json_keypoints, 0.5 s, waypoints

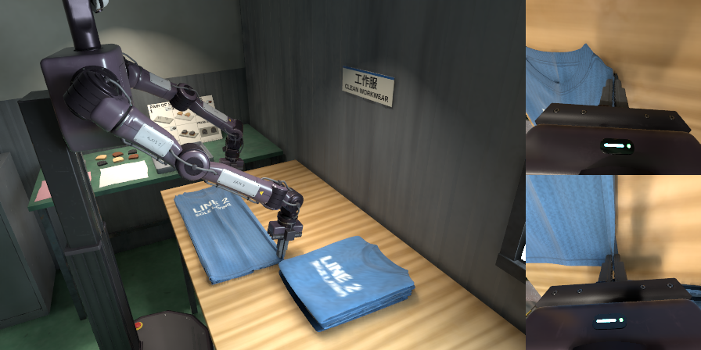R 543 -206 29, -21 -3 -98, 97 13 -22, 3. L 464 405 27, -22 -3 -98, 97 13 -22, 3. Base. Camera 271 -1204 842, 20 88 -44, 97 -25 -6
{"right": {"points": [568.2, -202.1, 145.7, 531.2, -207.5, 31.1, 553.9, -204.5, 26.0]}, "left": {"points": [490.1, 408.7, 144.5, 475.5, 406.8, 24.8, 452.9, 403.7, 29.9]}, "base": [0.0, 0.0, 0.000]}

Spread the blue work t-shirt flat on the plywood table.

{"right": {"points": [570.1, -201.0, 147.5, 540.6, -205.1, 30.7, 561.4, -202.3, 27.3]}, "left": {"points": [490.9, 409.2, 147.7, 482.2, 408.5, 27.5, 461.5, 405.7, 30.9]}, "base": [0.0, 0.2, 0.000]}
